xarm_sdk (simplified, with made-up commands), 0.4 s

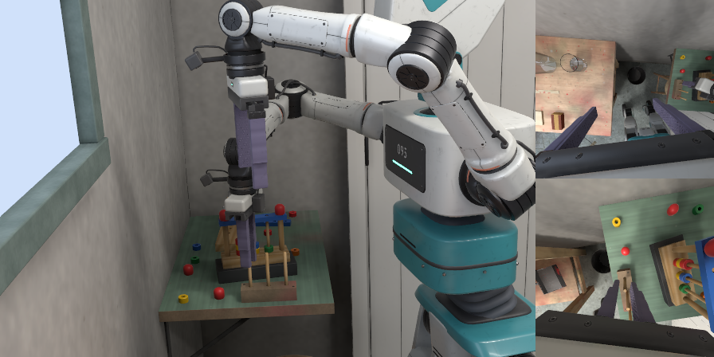R 437 -228 102, 0 -1 -100, -50 -87 1, 25. L 474 121 415, 0 0 -100, 0 -100 0, 128. Base. Camera 674 1291 750, -18 -94 -28, -98 21 -6
right.set_servo_cartesian([436.8, -227.9, 102.4, 179.6, -0.1, -30.0])
right.set_gripper_position(167)
left.set_servo_cartesian([473.6, 121.0, 414.8, 180.0, 0.0, 0.0])
left.set_gripper_position(850)
base.move(0.0, 0.0, 0.0)

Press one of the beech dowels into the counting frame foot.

right.set_servo_cartesian([436.9, -228.0, 66.7, 179.7, -0.3, -30.2])
left.set_servo_cartesian([473.5, 121.1, 414.8, 180.0, 0.0, 0.0])
base.move(-0.1, 0.0, 0.0)
